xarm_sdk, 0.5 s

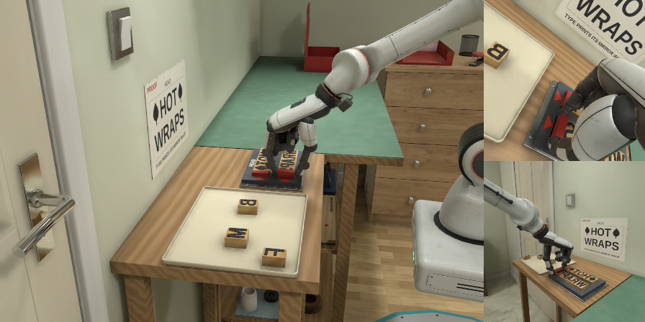R 497 9 841, 4 0 -100, 99 10 4, 20, tips 21 39 176, 21 97 178, 9 64 89, -15 61 79, -31 60 72. Base. Camera 286 1058 1320, 27 -88 -39, -96 -29 -1
arm.set_servo_cartesian([497.0, 9.5, 840.6, 177.9, 0.3, 95.6])
arm.set_gripper_position(128)
arm.move_thumb(20.9, 38.5, 176.5)
arm.move_index(21.3, 96.5, 178.2)
arm.move_middle(9.2, 64.0, 89.3)
arm.move_ring(-14.7, 61.2, 79.4)
arm.move_little(-31.2, 59.5, 72.0)
base.move(0.0, 0.0, 0.0)

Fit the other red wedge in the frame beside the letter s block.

arm.set_servo_cartesian([496.7, 9.4, 840.5, 178.0, 0.3, 95.6])
arm.set_gripper_position(162)
arm.move_thumb(20.8, 34.2, 176.6)
arm.move_index(21.1, 100.4, 178.5)
arm.move_middle(9.2, 63.2, 89.0)
arm.move_ring(-15.0, 61.7, 79.0)
arm.move_little(-30.5, 59.5, 72.0)
